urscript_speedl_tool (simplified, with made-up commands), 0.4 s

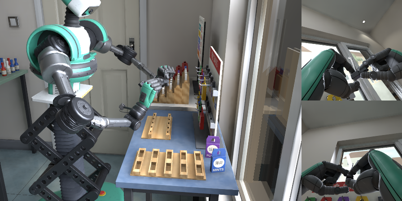R 46 336 1195, 75 -24 62, -9 -96 -26, 0, tips 14 39 124, 17 54 125, 7 45 63, -10 41 56, -22 42 51. L 74 333 1210, 25 18 -95, 5 98 20, 9, tips 15 -30 124, 16 -65 126, 7 -43 70, -10 -41 62, -22 -39 56. Base. Camera 583, 0 33 94, 100 0 0

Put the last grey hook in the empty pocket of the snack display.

right: speedl(in_tool([-0.006, -0.012, 0.000, 0.08, 0.09, -0.22]), a=5)
right: rq_move(255)
right: set_thumb([0.000, 0.000, 0.000])
right: set_index([0.000, 0.000, 0.000])
right: set_middle([0.000, 0.000, 0.000])
right: set_ring([0.002, 0.003, -0.001])
right: set_little([0.000, 0.000, 0.000])
left: speedl(in_tool([-0.003, 0.008, -0.092, -0.46, -0.02, -0.15]), a=5)
left: rq_move(230)
left: set_thumb([0.000, 0.000, 0.000])
left: set_index([0.000, 0.000, 0.000])
left: set_middle([-0.002, 0.000, 0.003])
left: set_ring([0.000, 0.000, 0.006])
left: set_little([0.002, -0.002, 0.003])
set_base([0.000, 0.000, 0.000])
